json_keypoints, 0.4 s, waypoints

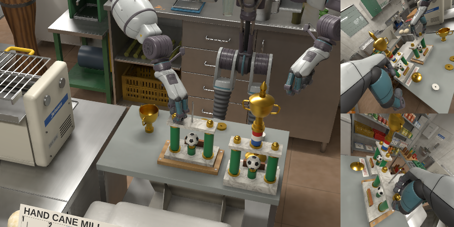R 714 -145 197, 1 -1 -100, 75 66 0, 26, tips 21 35 153, 34 81 154, 9 81 154. L 578 271 283, -1 0 -100, -86 51 1, 29, tips 24 -24 133, 24 -92 135, 9 -54 93. Base. Camera 2157 236 1273, -78 -22 -58, -27 96 0
{"right": {"points": [713.0, -143.0, 316.8, 696.6, -159.9, 196.9, 731.1, -129.5, 196.8], "thumb": [21.4, 34.9, 152.8], "index": [34.2, 81.3, 154.1], "middle": [9.0, 81.2, 154.3]}, "left": {"points": [578.4, 271.0, 403.1, 556.5, 283.9, 283.2, 598.9, 258.8, 282.9], "thumb": [24.3, -23.7, 133.4], "index": [24.4, -92.4, 134.9], "middle": [8.5, -54.5, 92.6]}, "base": [0.0, 0.0, 0.000]}

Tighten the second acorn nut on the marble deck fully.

{"right": {"points": [714.5, -146.3, 316.7, 705.3, -167.7, 196.8, 725.4, -126.3, 196.7], "thumb": [20.4, 34.7, 152.9], "index": [34.2, 80.7, 154.6], "middle": [9.0, 80.7, 154.3]}, "left": {"points": [579.0, 270.3, 404.0, 556.9, 283.5, 284.2, 599.7, 258.1, 283.8], "thumb": [24.3, -23.0, 133.9], "index": [24.3, -92.5, 134.9], "middle": [8.6, -54.7, 92.2]}, "base": [-0.3, 0.1, 0.000]}
